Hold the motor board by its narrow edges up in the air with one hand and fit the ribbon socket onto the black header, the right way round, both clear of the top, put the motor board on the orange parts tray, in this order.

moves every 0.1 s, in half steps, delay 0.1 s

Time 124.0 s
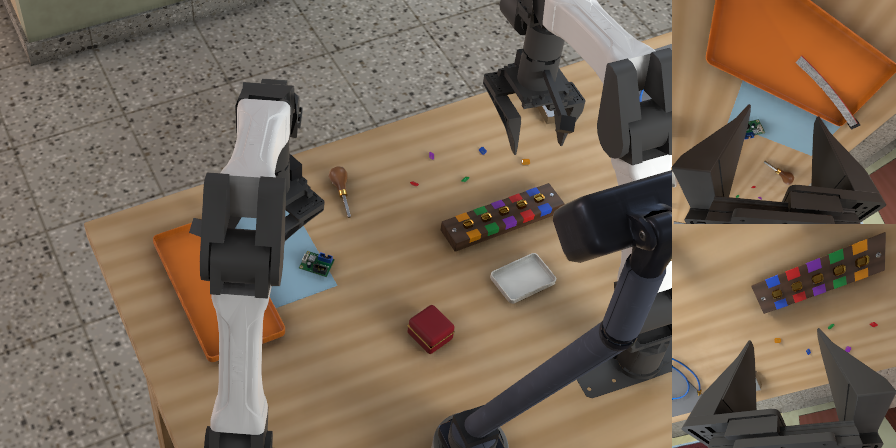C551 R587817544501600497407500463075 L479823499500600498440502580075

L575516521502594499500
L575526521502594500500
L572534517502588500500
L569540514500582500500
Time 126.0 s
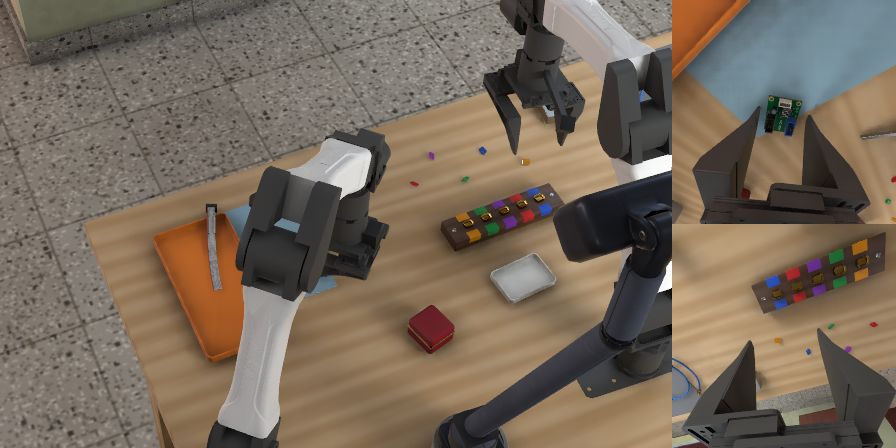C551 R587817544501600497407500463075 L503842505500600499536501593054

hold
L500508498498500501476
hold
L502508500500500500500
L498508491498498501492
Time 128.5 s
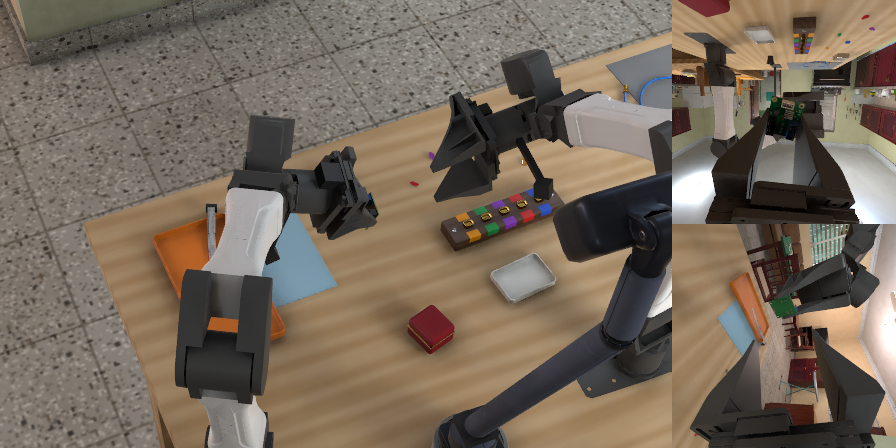C551 R540792501407516468488402486064 L521796496589534532473482595034

R482482471495496519500 L518456484505488462500
R484480472495496521500 L514462483504490466500
R484482472494496519500 L509470486502492474500
R485486474494498517500 L507480489502496484500
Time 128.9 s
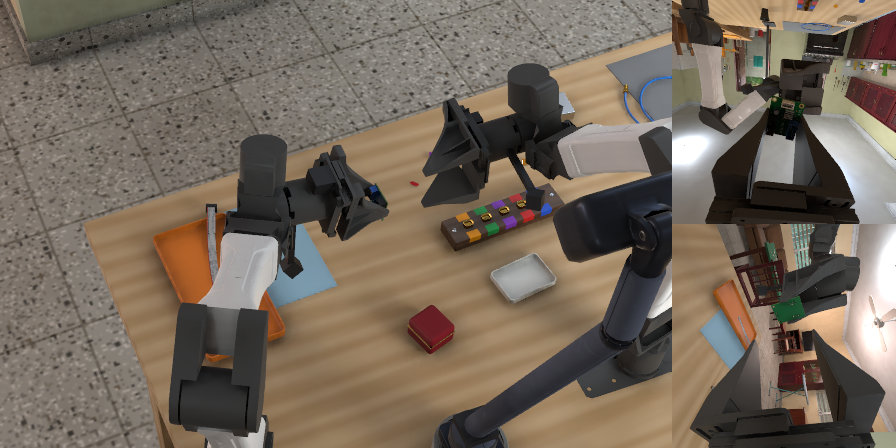C551 R536789497406503467501401489064 L525788493591511540461488591034

R489488477494498515500 L503490495502498492500
R494492482495498511500
R496496489 L503498497
hold
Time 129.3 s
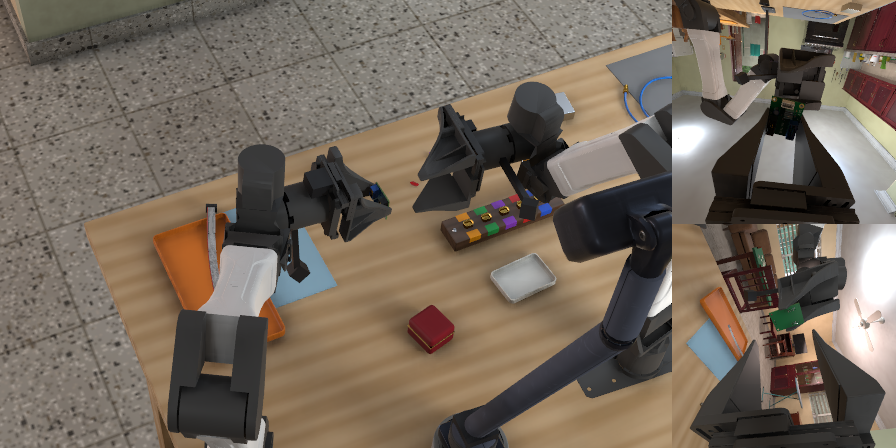C551 R534787493406494466509401492064 L525787493591506541459490591034

hold
hold
R487500493504496499500 L500498498
R473496485513494499500
R459492480519494498500
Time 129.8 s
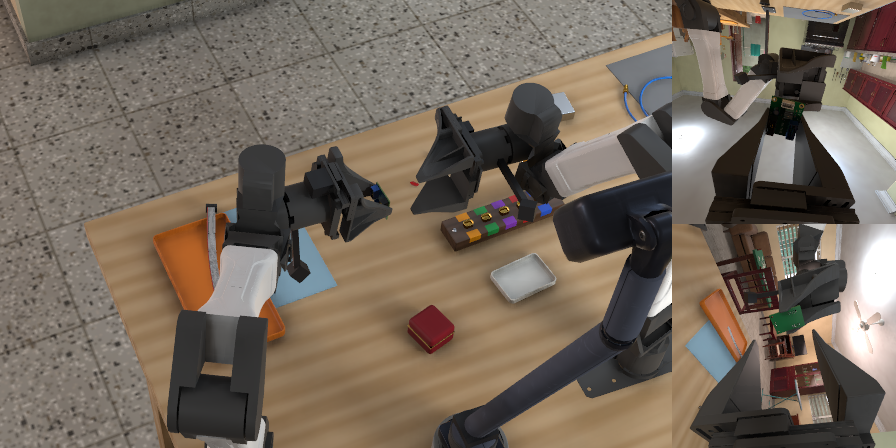C551 R533787492407495465509401490064 L525787492591506541459490591034

R454490479521494499500
R454490477517496498500
R460490478
R469492485
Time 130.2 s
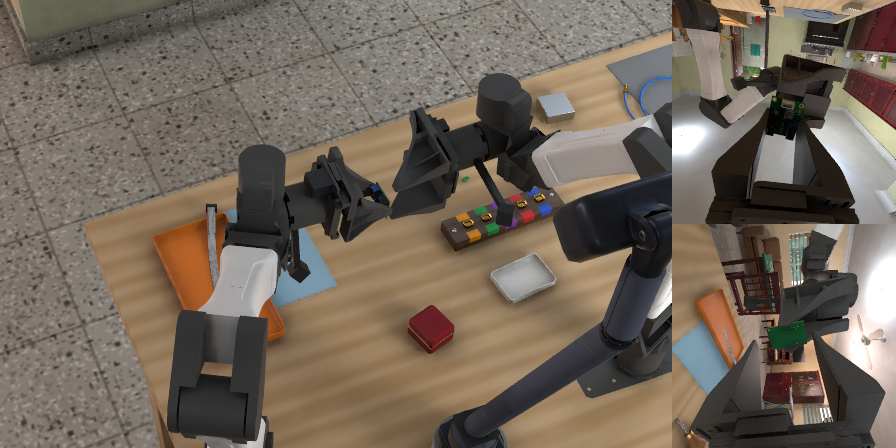C551 R524786488408501461508402480064 L525787492591506541460490591034

R476494488501500502500
hold
R492500498
hold
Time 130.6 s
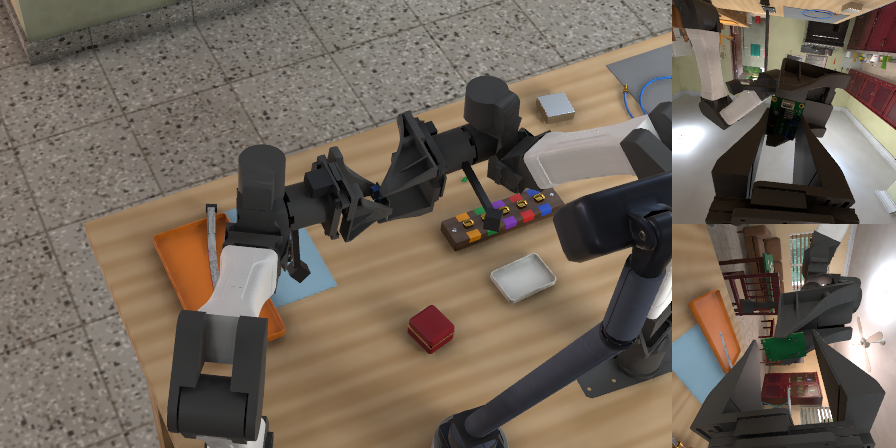C551 R521785486408500461509403479064 L525787492591506541460490591034

hold
R496498501500500500472
hold
hold
R498498500
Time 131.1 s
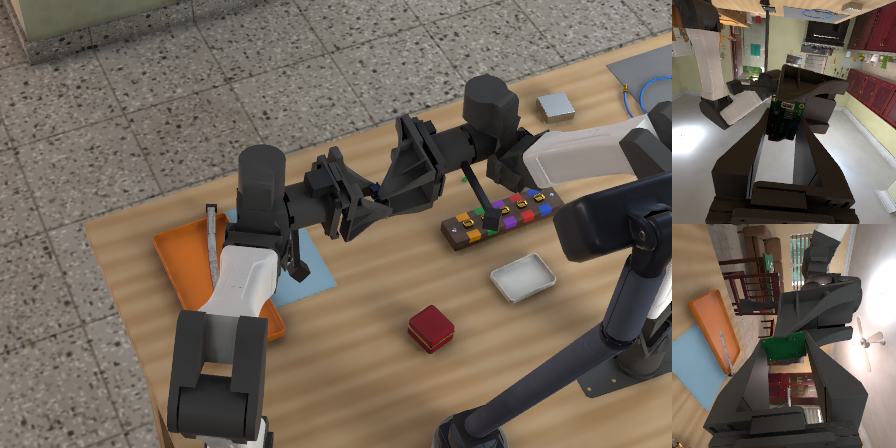C551 R520785486408500461509403479044 L525787492591506541460490591034

L500500498500500498518
hold
R498500500500500500490
hold
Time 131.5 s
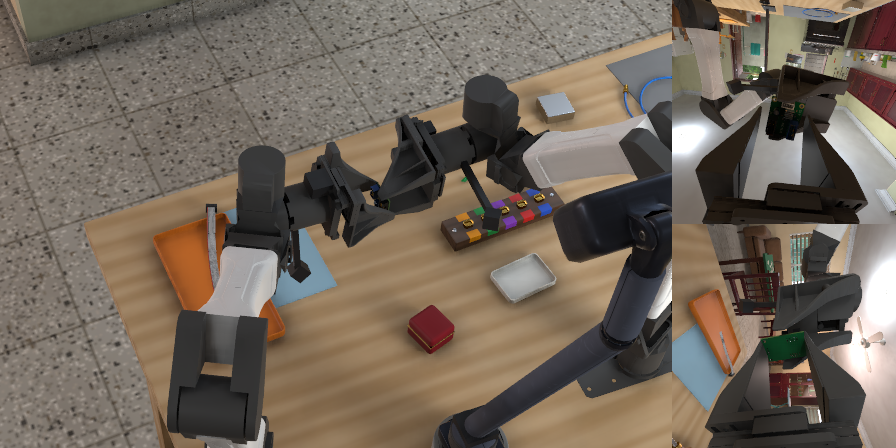C551 R520785486408500461509403479044 L525787492591505541459490591052

L499500498
L487502493500500502500
L474506488498500501500
L456512494491492504500
R498498500 L445518506484486509500
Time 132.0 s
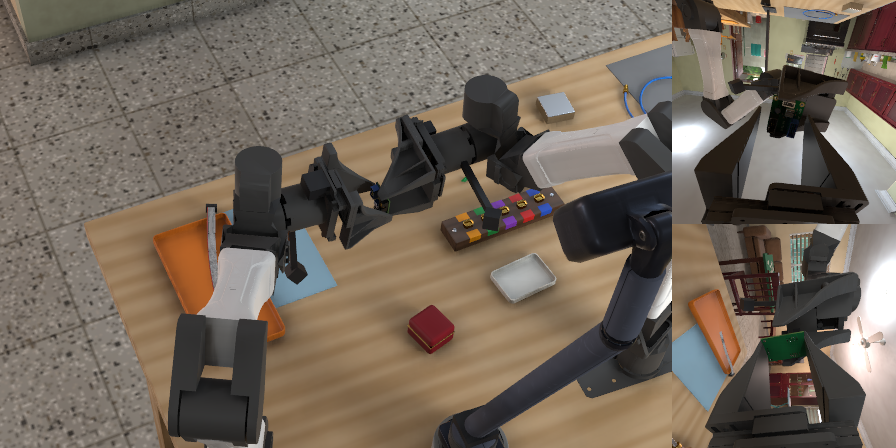C551 R521785486408500461509403479044 L523787492591506541459490591052

R493496494498504501500 L439526523474476515500
R489494487491508504500 L436528539469468519500
R484484472481514510500 L431532548464462522500
R480476461472518514500 L427536551462462524500
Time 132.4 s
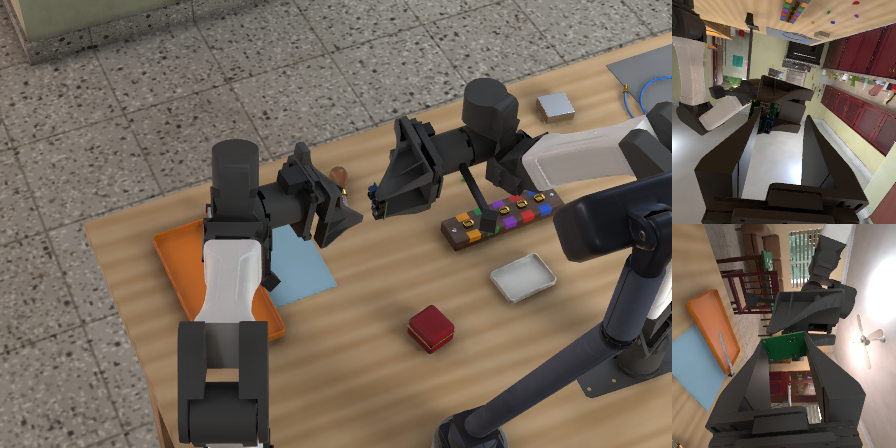C551 R519784485407499463509402481044 L512792495583521552447500585052

R481470459470520516500 L425540550460460524500
R485470466472518516500 L422540552459460525500
R493478478483512512500 L424540554459460525500
L421540556459460525500
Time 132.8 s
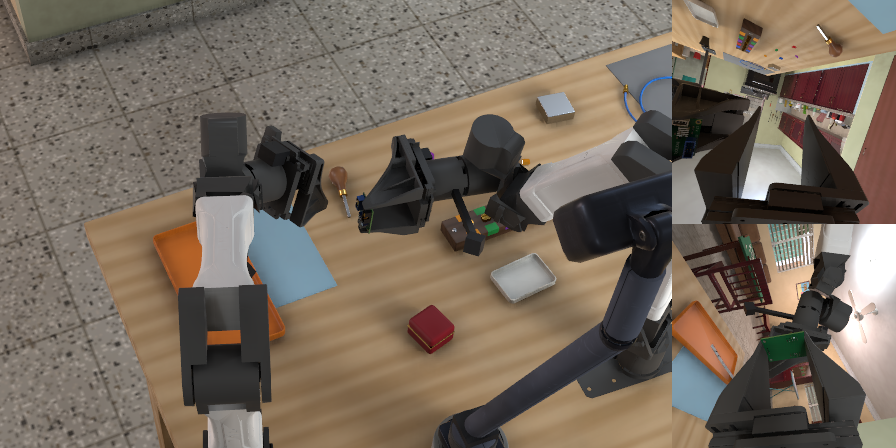C551 R515781478404486477515401497044 L498799505563547562427509567052

L422542554459458525500
L422542552458458523500
L422542552458458523500
L423542550458458523500
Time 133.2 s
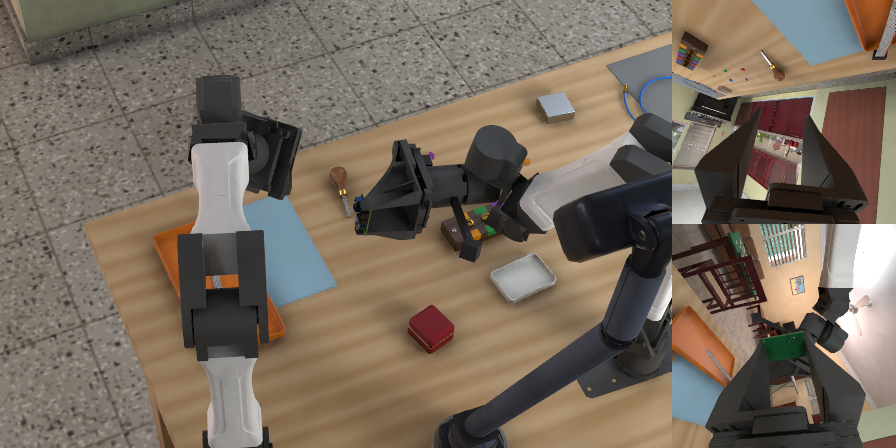C551 R515779477404482479518402499044 L484806515536572559410510542052

L426542546457460525500
L428540545460460524500
L436542539462464522500
L446544531467470517500
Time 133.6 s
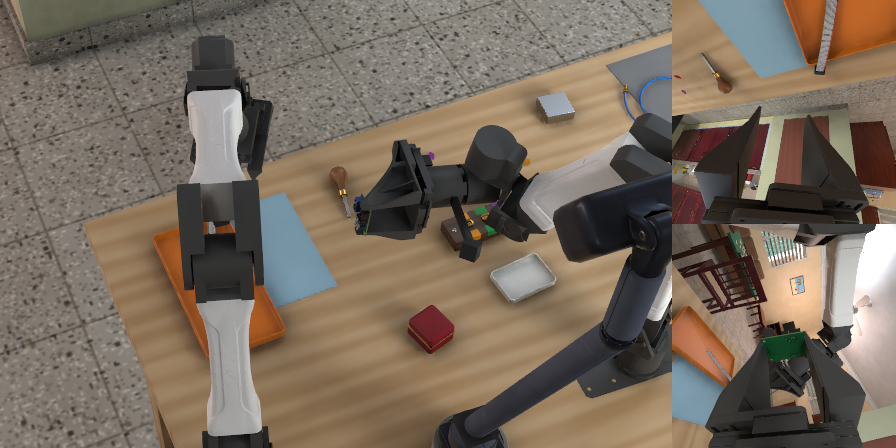C551 R515779477404483479518402499044 L470813525510589544401503515052

L463552520476478513500
L475556511486486507500
L485548503
L493534503
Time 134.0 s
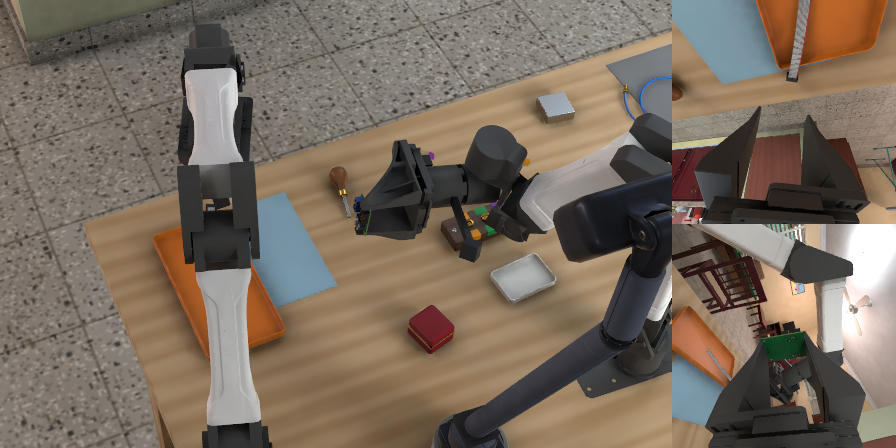C551 R515779477404483479518402499044 L463822530495595530400495500052

L498520500
L496514499498498501500
R502496499
L494504499
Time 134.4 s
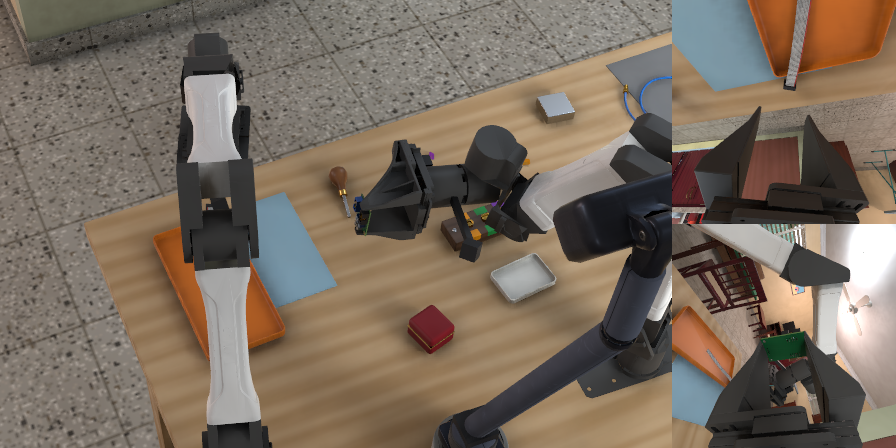C551 R515779477404483479518402499044 L463826530495596529400495500052

L496504499500498500480
L496516499500494502500
L495532497499492504500
L491540496501490504500
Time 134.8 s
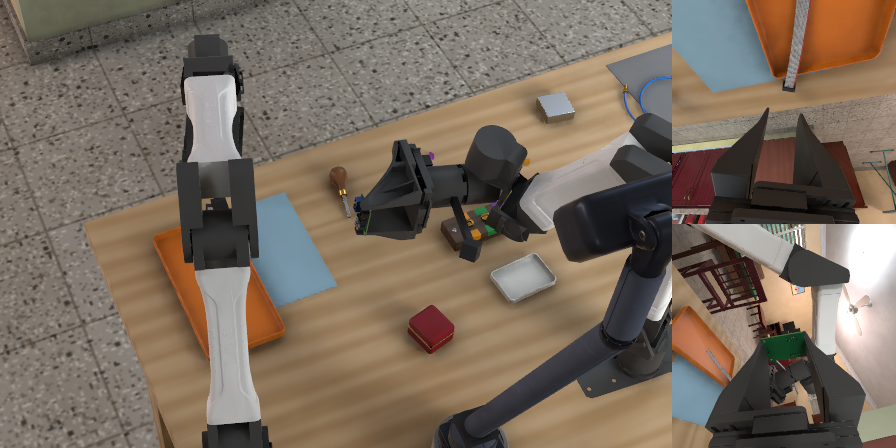C551 R515779477404483479518402499044 L462827530494596529400494499032

L493542496501492502500
L494532499501494502500
L500522500
L496516501
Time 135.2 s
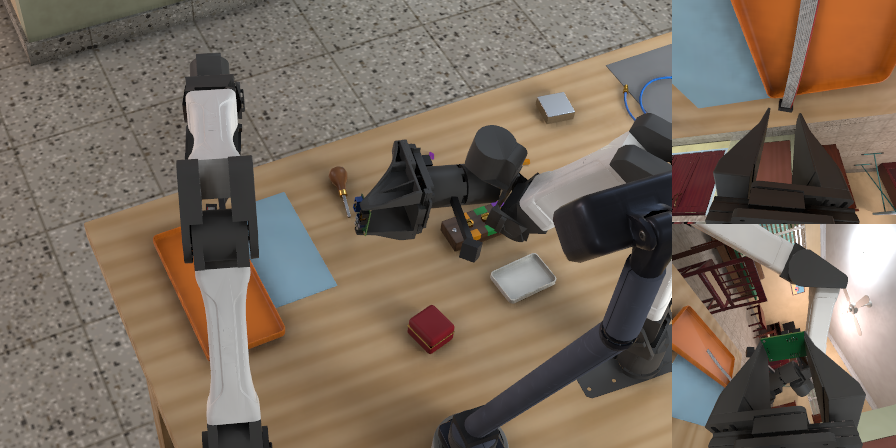C551 R515779477404483479518402499044 L461836529491596528400493494032

L496514499
hold
L500502502
hold
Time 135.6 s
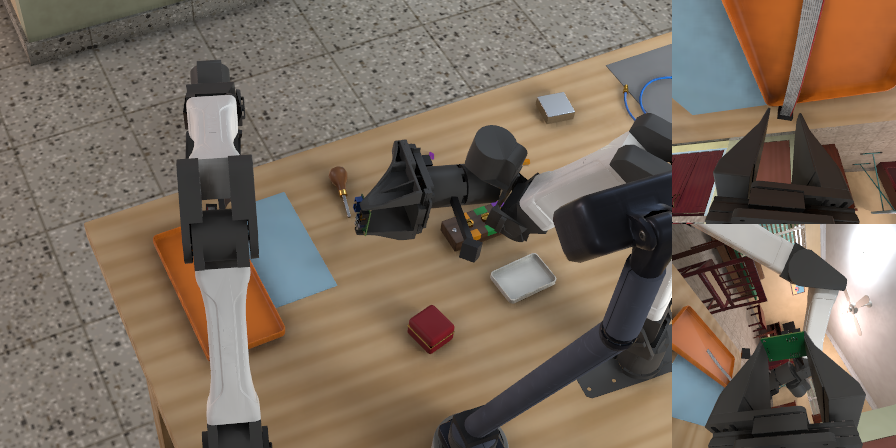C551 R515779477404483479518402499044 L461838529491595528400492494032

L500500500
hold
L496500499500498500500
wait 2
L498496501
L497492503
L497490503
L497492503
L498498501
